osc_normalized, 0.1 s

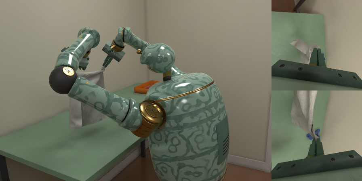R 540 -90 372, 67 -1 -74, 70 36 62, 2. L 537 176 370, 66 0 -75, 70 -36 62, 2. Base. Camera -308 953 548, 52 -82 -24, -85 -52 -5

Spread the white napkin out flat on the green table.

[-0.087, 0.000, -0.003, -0.046, 0.027, 0.062, 1.00, -0.090, 0.000, -0.003, 0.048, 0.031, -0.059, 1.00, 0.000, 0.000, 0.000]
